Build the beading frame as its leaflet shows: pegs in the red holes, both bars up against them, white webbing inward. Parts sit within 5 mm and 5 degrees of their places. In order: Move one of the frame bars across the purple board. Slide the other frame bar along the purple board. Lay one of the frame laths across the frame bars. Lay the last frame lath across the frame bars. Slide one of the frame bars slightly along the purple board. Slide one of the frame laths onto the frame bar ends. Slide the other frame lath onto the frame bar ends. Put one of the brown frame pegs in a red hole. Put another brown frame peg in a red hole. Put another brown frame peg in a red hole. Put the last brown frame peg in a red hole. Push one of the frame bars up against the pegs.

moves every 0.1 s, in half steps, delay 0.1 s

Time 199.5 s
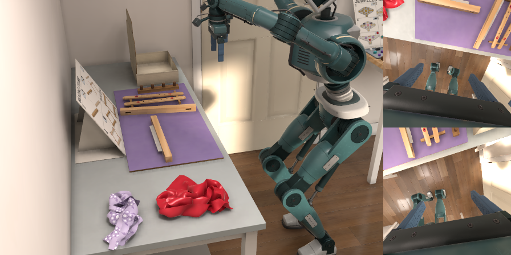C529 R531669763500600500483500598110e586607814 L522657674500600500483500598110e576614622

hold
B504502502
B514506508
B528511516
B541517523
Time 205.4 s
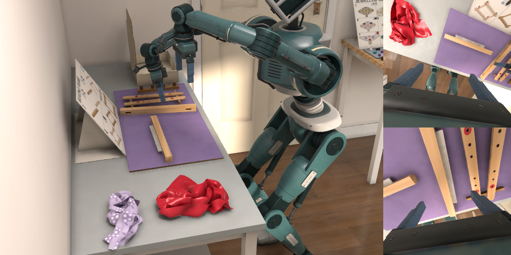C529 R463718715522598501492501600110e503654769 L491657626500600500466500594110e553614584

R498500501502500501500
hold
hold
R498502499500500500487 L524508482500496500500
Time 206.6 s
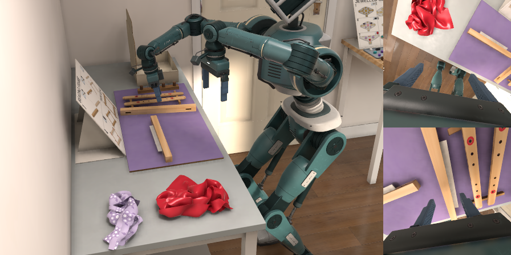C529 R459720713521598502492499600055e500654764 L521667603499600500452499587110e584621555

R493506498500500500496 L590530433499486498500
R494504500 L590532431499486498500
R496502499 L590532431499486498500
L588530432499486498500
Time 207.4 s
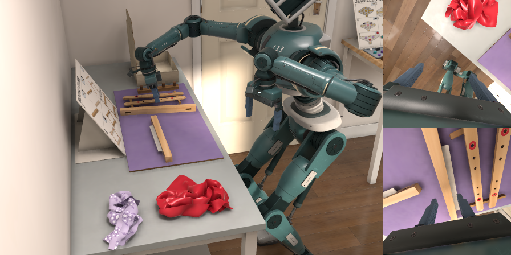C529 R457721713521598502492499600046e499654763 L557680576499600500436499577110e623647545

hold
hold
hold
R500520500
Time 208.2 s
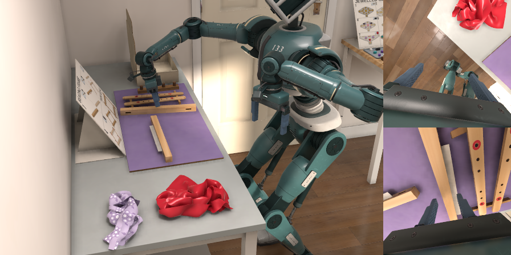C529 R457729713521598502492499600046e499658762 L559681574500600500436500577110e624648545

R500524500500500500471
R500514500
R500506500
hold
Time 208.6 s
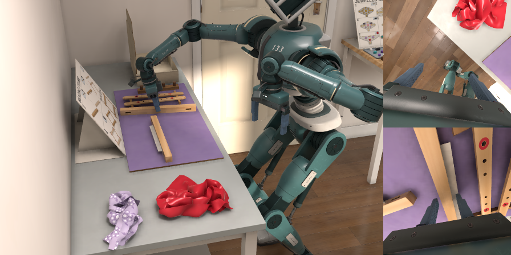C529 R457733713521598502492499600033e499659761 L559681574500600500436500577110e624648545

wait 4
R501500502500500500490
hold
hold
hold
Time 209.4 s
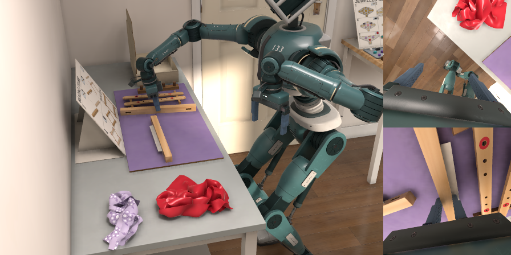C529 R458733713521598502492499600025e499659761 L559681574500600500436500577110e624648545

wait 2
R500474500
R499450498500502500500
R498448486498512501500
R498468471500524500500
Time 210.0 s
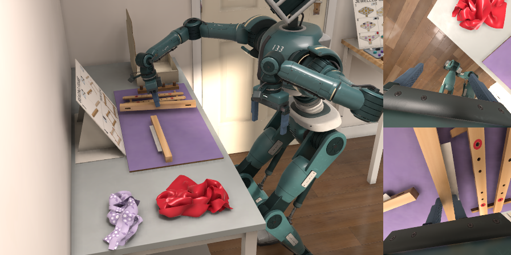C529 R457726712521598501495500600025e499657762 L559681574500600500436500577110e624648545

R494482452500540500500
R489490436500554500500 L500500500
R488494426500562500500
R488494424500564500500
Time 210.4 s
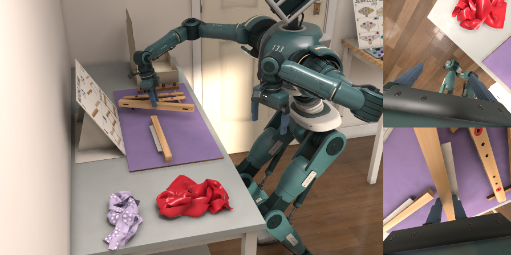C529 R455723700520598494532499595025e496656756 L559681574500600500436500577110e624648545

R483494422500566500500e484494455
R476496422498566501500
R466500421499566502500
R459504418500566500500
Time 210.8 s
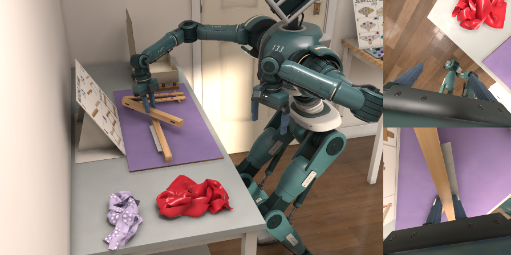C529 R450723683514598485573500568025e493656745 L559681574500600500436500577110e624648545

R454504418500566500500
R453504420501564502500
R459508433501554502500
R468514449499542502500
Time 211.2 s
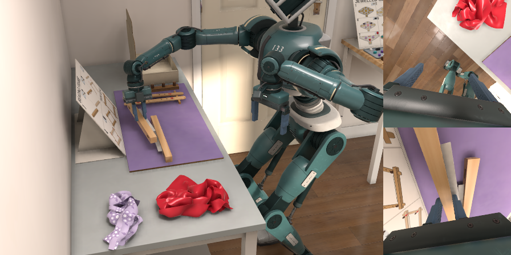C529 R441724666507598481596499529025e491658728 L559681574500600500436500577110e624648545

R481528470499526502500
R492536488
R498528499500502500500
R500510500
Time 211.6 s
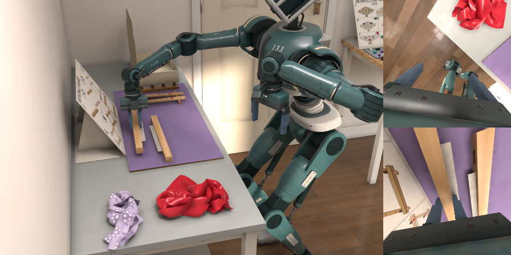C529 R438730662503598480598500517025e492661722 L559681574500600500436500577110e624648545

R500500500
hold
hold
R500506500
R502514499
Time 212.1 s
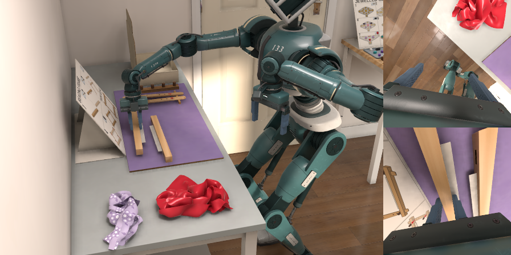C529 R438731662503598480598500517025e492662722 L559681574500600500436500577110e624648545

R502514499
R500508500
hold
hold
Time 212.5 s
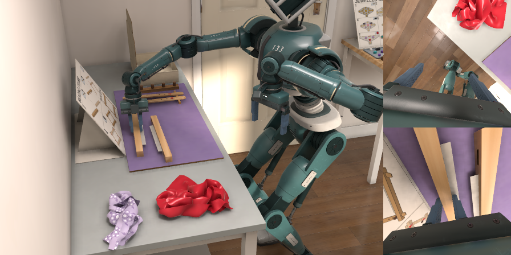C529 R438733662504598480598500518025e492664721 L559681574500600500436500577110e624648545

R500500500
hold
R500502500500500500512
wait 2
R500500500
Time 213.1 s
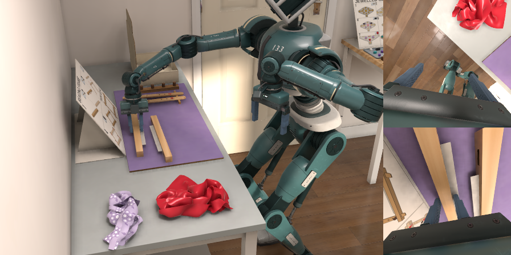C529 R438733662504598480598500517036e492664721 L559681574500600500436500577110e624648545

hold
hold
R504480499
R513462496502500501500
R537452485507498502503
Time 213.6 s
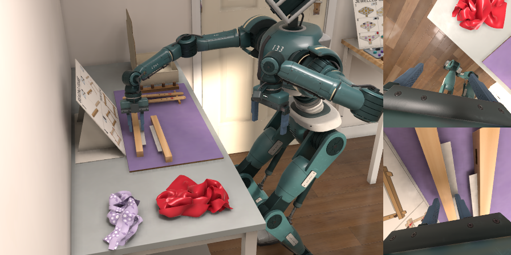C529 R439729662503598480598500517037e492661723 L559681574500600500436500577110e624648545

R565456474513496502509
R584474468524492503500
R590496466529490506500e502466466
R578510468522494504500e504476465
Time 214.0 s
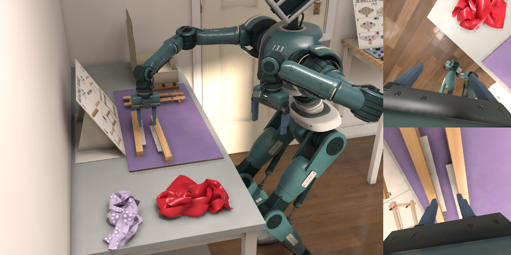C529 R455724655500600496597501523046e491653721 L559681574500600500436500577110e624648545

R560512476511498501500
R533508486
R513506494
hold
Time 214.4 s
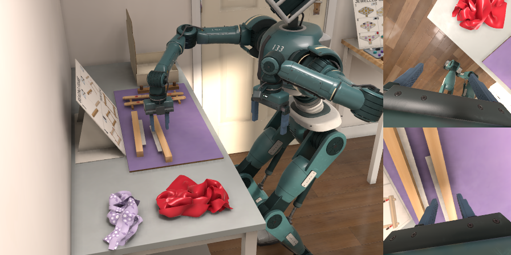C529 R463726652500600501597500523046e492652718 L559681574500600500436500577110e624648545

hold
hold
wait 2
R500518500
R500534500
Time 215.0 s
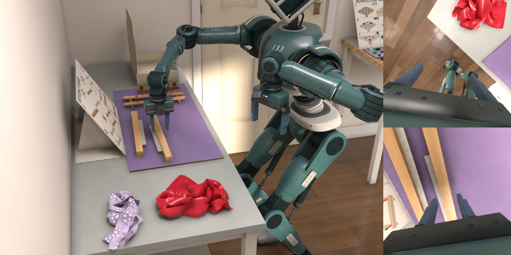C529 R464726651500600500597500523046e492653718 L559681574500600500436500577110e624648545

R500538500
R500528500500500500471
R500516500
R500506500
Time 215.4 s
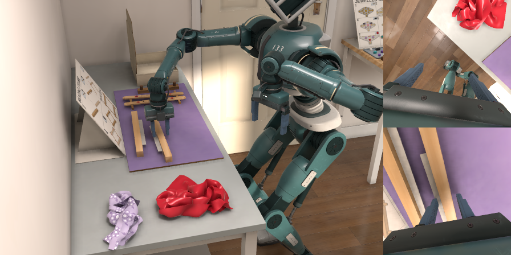C529 R464733652500600501597500523040e492656717 L559681574500600500436500577110e624648545

R500502500
hold
R500502500
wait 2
R511490509
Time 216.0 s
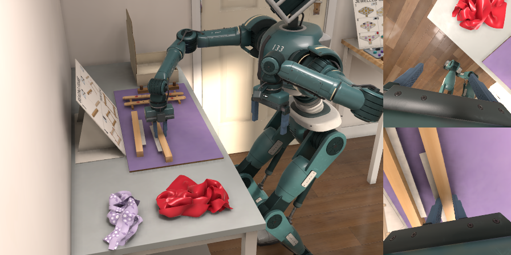C529 R464733651500600500597500523025e492656717 L559681574500600500436500577110e624648545

R529480520
R556480540500504500500
R583488559500506500500
R596494569500506500500
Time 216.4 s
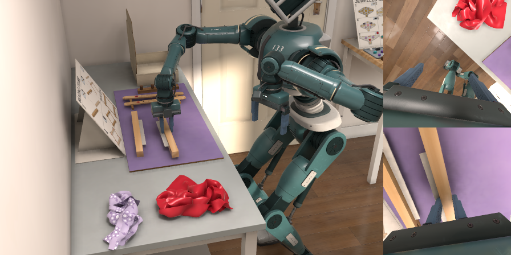C529 R472731657500600500598500522025e491653724 L559681574500600500436500577110e624648545

R596494567499506498500
R577496554501506498500e507482550
R553498538
R529498519500502500500
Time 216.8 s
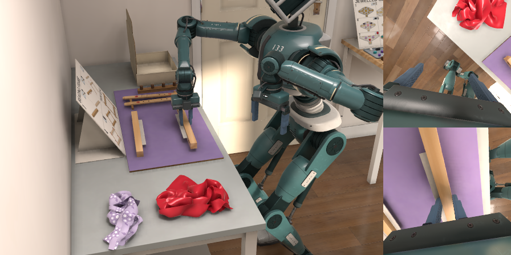C529 R490730670500600500598500518025e492649739 L559681574500600500436500577110e624648545

R511500507
hold
R500498500
hold
hold
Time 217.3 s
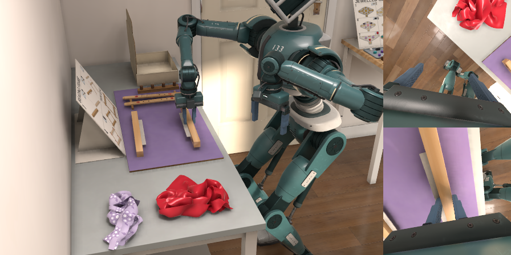C529 R493730672500600500599500517025e493648742 L559681574500600500436500577110e624648545

hold
R500510500
R500520500
R500518500
R500510500
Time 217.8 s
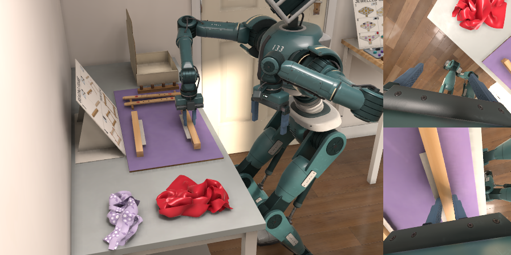C529 R492733672500600500599500517025e492650741 L559681574500600500436500577110e624648545

hold
hold
hold
R500500500500500500512
hold
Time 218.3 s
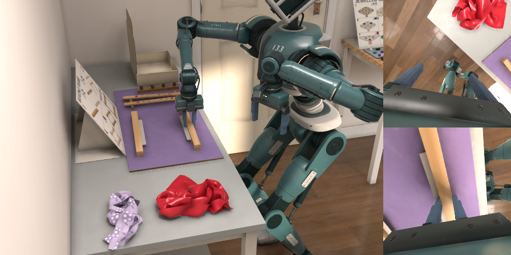C529 R493733672499600500599501517025e492650741 L559681574500600500436500577110e624648545

hold
hold
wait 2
R497482503
R491462505
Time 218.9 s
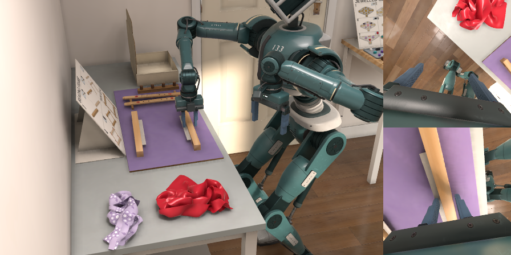C529 R493733672500600500599500517037e493649742 L559681574500600500436500577110e624648545

R473448514500498500500
R451448525502490501500
R426464539504472507500
R410484548507452510500
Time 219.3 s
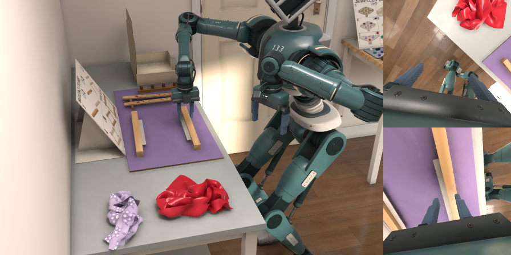C529 R485722676498600501597501523037e494645747 L559681574500600500436500577110e624648545

R399496553510442514500
R393496555511436515503e507496523
R393496553509434516500e508492520
R393496555508436514500e509498522
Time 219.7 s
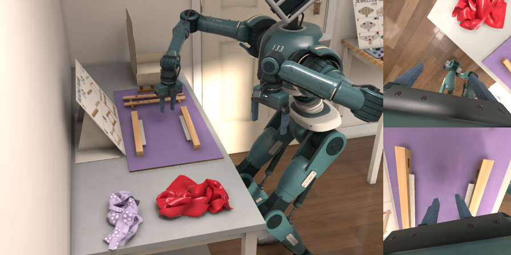C529 R463721687488599505578507562040e496644753 L559680574500600500436500577110e624648545

R393496553511436515500
R397494552511438515500
R407496545508444514500
R420496539506450513500
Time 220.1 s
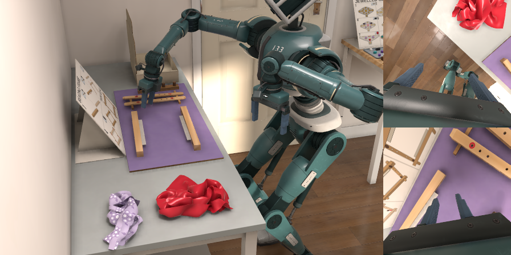C529 R444720698477597504547508588040e497645755 L559680574500600500436500577110e624648545

R442498528505462509500
R462498518504476505500
R480498508503488503500
hold
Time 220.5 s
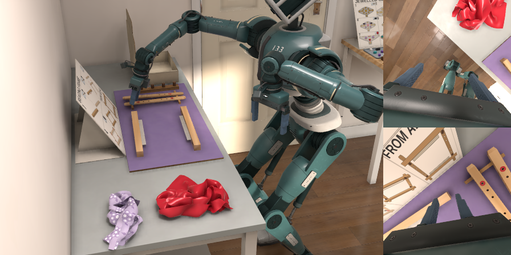C529 R431720704471596500520506598040e497648757 L559681574500600500436500577110e624648545

hold
hold
hold
B499500500
B492500500
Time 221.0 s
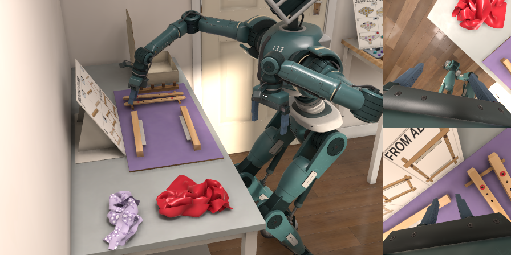C529 R430720705470595500518506598040e497648757 L559681574500600500436500577110e624648545

B480499500
B466498500
B454498500
B444498500
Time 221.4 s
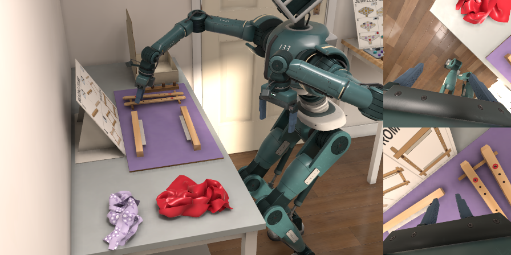C529 R441720710470595500518506598040e509648761 L570681579500600500436500577110e636648550

B439498500
B438498500
B440498500
B446498500
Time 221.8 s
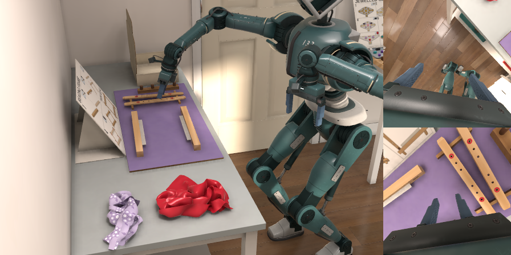C529 R466720720470595500518506598040e533648771 L595681589500600500436500577110e661648560

B456498500
B467499500
B481499500
hold
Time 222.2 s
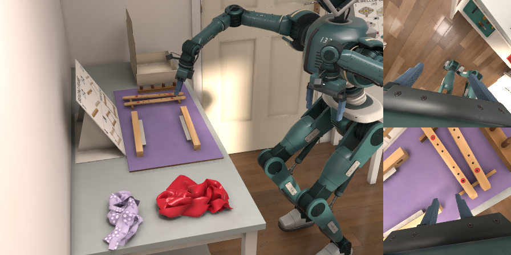C529 R480719725470595500518506598040e546648776 L609680595500600500436500577110e673648565

hold
hold
hold
hold
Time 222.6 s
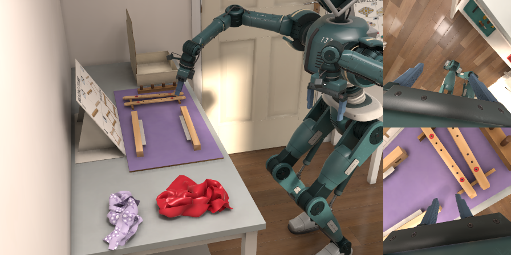C529 R480719725470595500518506598040e547648777 L609681595500600500436500577110e674648565

hold
R487504506501490502500
R475506514504478505500
R461510522507466508500
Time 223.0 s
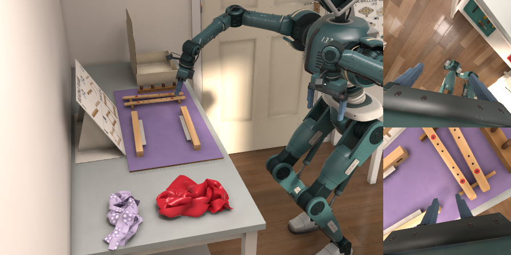C529 R478720726469595499513505599040e547648777 L609681595500600500436500577110e674648565

R449514526507458510500
R439520533507460508500
R435524534504468507500
R444526529504480505500
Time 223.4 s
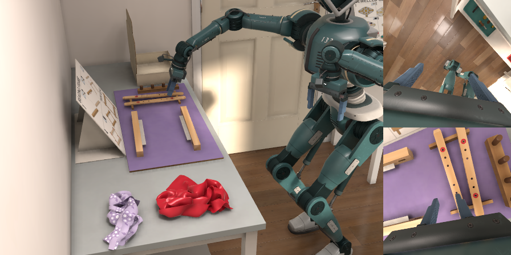C529 R467723733465593494485500599040e547652777 L609681595500600500436500577110e674648565

R458522525
R475512514501498502500
R489504505
hold
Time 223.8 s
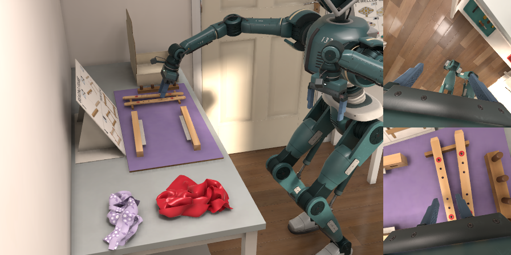C529 R459727737464593493479499598040e545657772 L609681595500600500436500577110e674648565

R500500500500500500500
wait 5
R499500498
hold
hold
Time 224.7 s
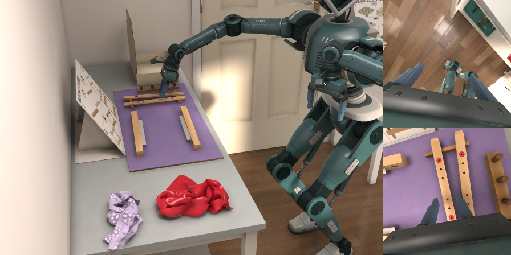C529 R459727737463593493479499598040e545657772 L609681595500600500436500577110e674648565

hold
R500518500
R499534498
R499536498
R498526499500500500475
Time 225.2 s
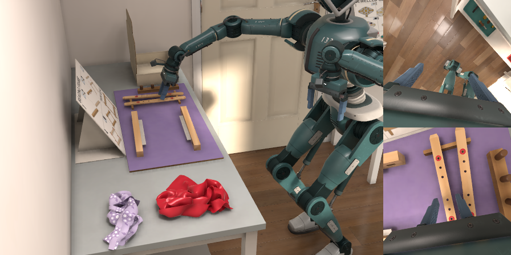C529 R459731736464593493479499598040e545659771 L609681595500600500436500577110e674648565

R500516500
hold
R500502500
hold
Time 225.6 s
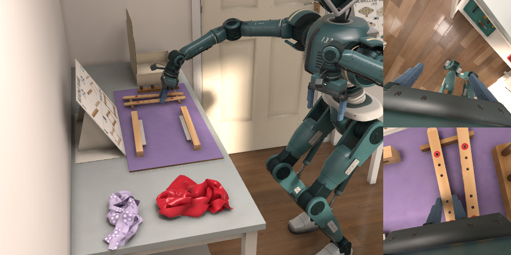C529 R459735736464593493479499598023e544661770 L609681595500600500436500577110e674648565

hold
R502484499
R510466497500500500490
R531452491
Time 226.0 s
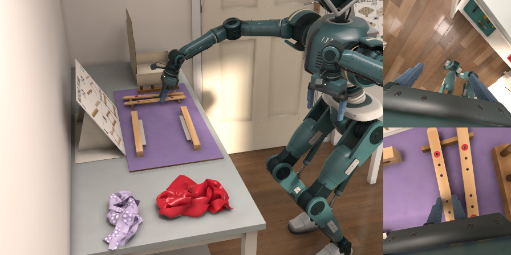C529 R460731736464593493479499598023e545659771 L609681595500600500436500577110e674648565

R558452485
R587470478
R610492471499502498500e528468558
R624504467e528474552
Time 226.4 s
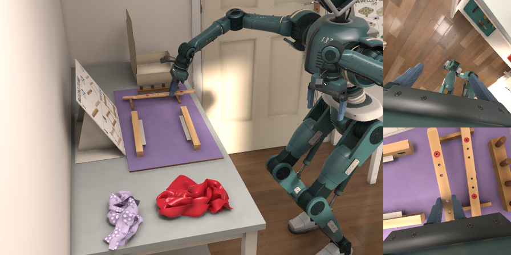C529 R477725731463593493480499598023e550651783 L609681595500600500436500577110e674648565

R624506467499502498500e522486539
R622508467499502498500e521490533
R624508469499502498500
R624508469499502498500
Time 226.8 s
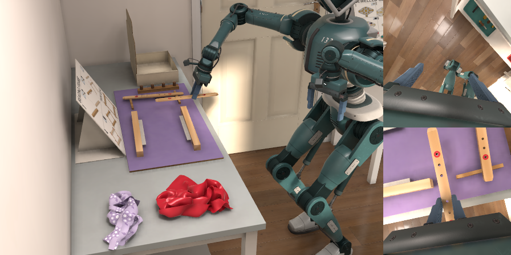C529 R499726725463593493481499598023e553649790 L609681595500600500436500577110e674648565

R622506467499502498500
R622508467
R618508468500502500500
R598516472
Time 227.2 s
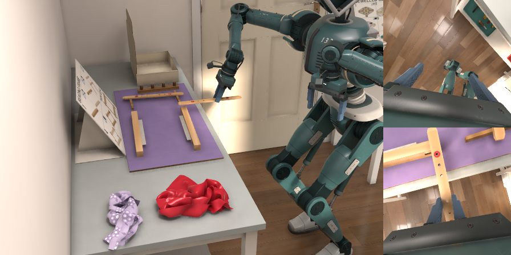C529 R528728717463593494482499598023e554650791 L609681595500600500436500577110e674648565

R568526477499502498500e481508470
R529534485
R498534492
R491524497
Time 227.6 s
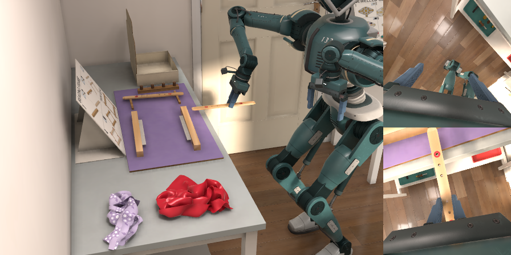C529 R536734713463593494483500599023e551653785 L609681595500600500436500577110e674648565

R496510499
R498502501
hold
hold
hold
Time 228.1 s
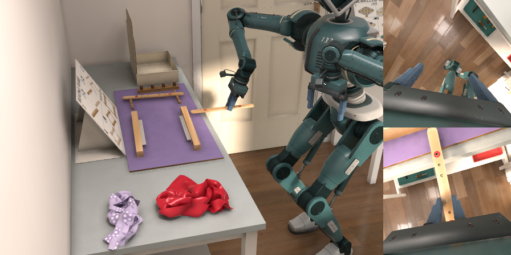C529 R536735713463593494483500599023e550654785 L609681595500600500436500577110e674648565

hold
R492500500
R481500499
R477500499
R478500496
R475500495
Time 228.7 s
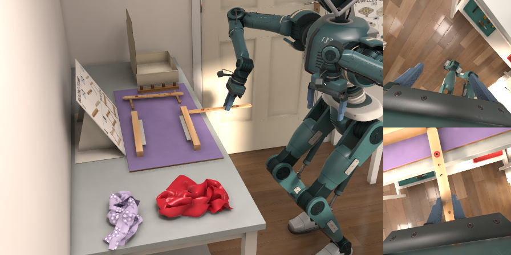C529 R532735713463593494483500599023e550653785 L609681595500600500436500577110e674648565

R469500495
R460500493
R449500490
R438502488
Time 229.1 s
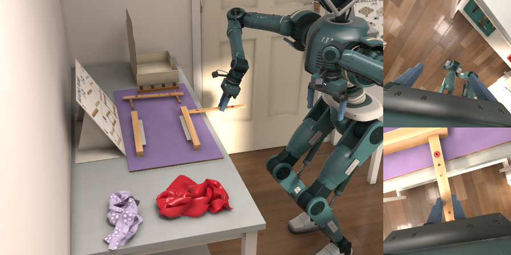C529 R524735712463593494483500599023e549653783 L609681595500600500436500577110e674648565

R429502486
R425502487
R425500487
R431500487e489494470
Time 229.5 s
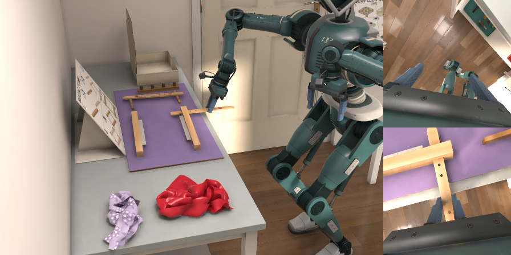C529 R509735709464593494483500599023e547653778 L609681595500600500436500577110e674648565

R436500488501500502500e489498470
R445500490e489506472
R455500491e494502479
R469500495
